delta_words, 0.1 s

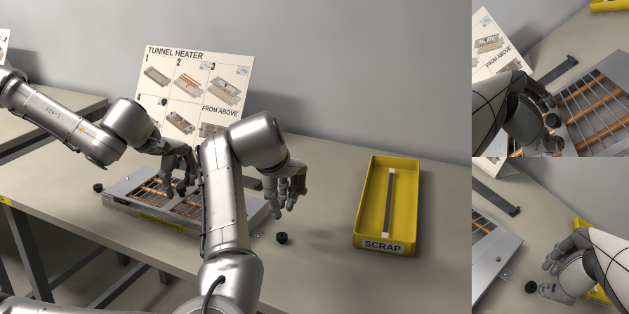R 61 522 780, 0 100 0, 54 0 84, 20, tips 16 32 134, 26 68 136, 7 69 135, -11 43 72. L -162 540 920, 3 100 -1, -54 0 -84, 49, tips 13 -16 134, 25 -81 135, 6 -82 135, -11 -43 70. Base. Camera 605, -3 46 89, 100 6 0

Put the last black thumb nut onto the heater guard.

R right 0 tipaway 0 open 1t500499500i500500500m500500500r500500500 L left 6 up 26 away 4 tipleft 1 close 5t501496500i500500500m500500500r500500500 B500500500
